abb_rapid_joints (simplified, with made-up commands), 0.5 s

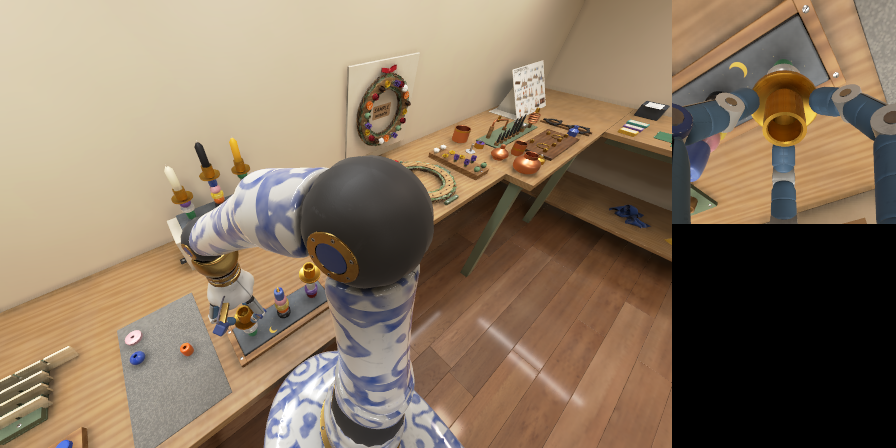R joints 49 3 68 128 -4 50 -9, 366 96 122, 1 0 -100, 87 50 1, 40, tips 0 -28 146, 24 14 147, -24 14 146. Torso joints 433. Base. Camera 6 102 681, 58 -43 -69, -60 -80 0
MoveAbsJ [48.9,3.1,67.6,127.8,-3.6,50.4,-9.0], v10, fine, tool0;
g_MoveTo 40.0;
Set_thumb [0.0,-27.8,146.4];
Set_index [24.5,14.2,146.7];
Set_middle [-24.3,13.7,146.5];
Set_torso [432.6];
Set_base [0.0,0.0,0.0];

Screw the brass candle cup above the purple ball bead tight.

MoveAbsJ [53.7,4.7,73.3,127.4,-5.5,51.0,-70.9], v50, fine, tool0;
g_MoveTo 40.1;
Set_thumb [0.0,-28.2,146.4];
Set_middle [-24.0,13.8,146.4];
Set_base [-0.1,0.0,0.0];
